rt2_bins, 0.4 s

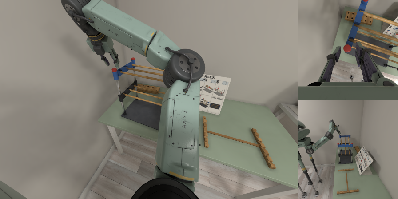R 667 398 435, 48 14 -87, 27 -96 0, 41. Base. Camera 236 30 623, 72 26 -64, 34 -94 0

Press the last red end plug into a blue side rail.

0 64 92 135 128 129 128 126 128 128 128
